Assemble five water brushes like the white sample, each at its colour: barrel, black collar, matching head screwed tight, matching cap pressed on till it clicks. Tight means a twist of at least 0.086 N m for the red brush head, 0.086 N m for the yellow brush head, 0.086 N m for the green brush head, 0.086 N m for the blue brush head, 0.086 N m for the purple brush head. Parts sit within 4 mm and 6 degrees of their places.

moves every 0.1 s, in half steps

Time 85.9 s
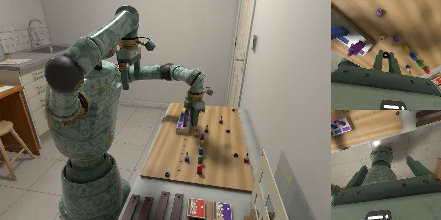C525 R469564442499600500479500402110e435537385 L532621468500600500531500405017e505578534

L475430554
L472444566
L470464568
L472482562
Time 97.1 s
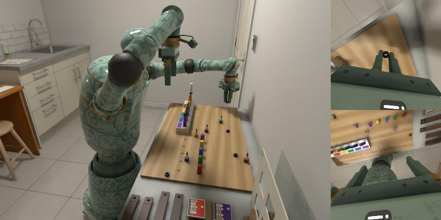C525 R505564452499600500480500402110e472537395 L589626541502600501562499421017e539583593

L395456480500484504500
L395460480500484504500
L393462478500484502500
L393466478498482502500
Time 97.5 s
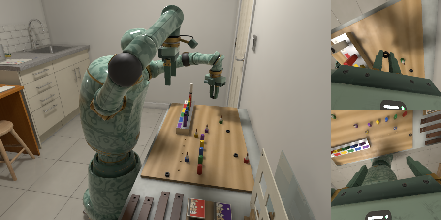C525 R505564452499600500480500402110e472537395 L566618537502600501571499429017e534574601

L391468478498482504500
L393472478500484504500
L397478478500484502500
L407486481500484502500
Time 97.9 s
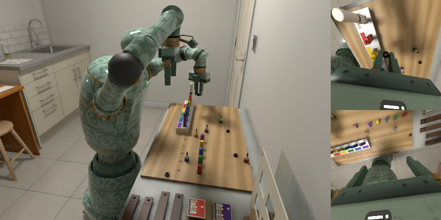C525 R505564452499600500480500402110e472537395 L544612533501600500579499439017e531565603

L431498486500488502500
L453508491500494502500
L476508495500498502500
hold
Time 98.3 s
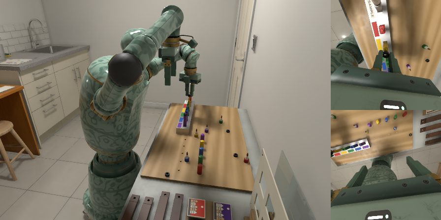C525 R505564452499600500480500402110e472537395 L533612531500600501583500444017e530563603

hold
hold
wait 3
L500502500
L500508500
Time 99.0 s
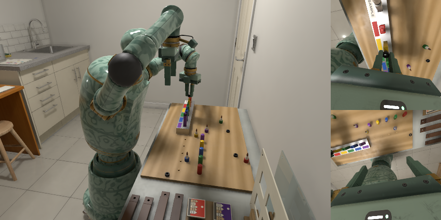C525 R505564452500600500480500402110e472537395 L533613530500600501583500444017e530563603

L500514500498500500500
L500516500
L500518502
L500520502
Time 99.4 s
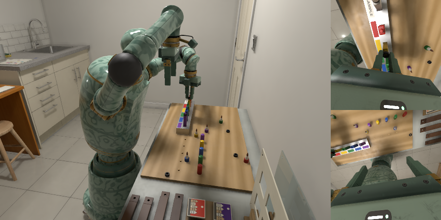C525 R505564452500600500480500402110e472537395 L533617531500600500583500444017e531565603

L498518500
L498514500
L500508500
L500502500
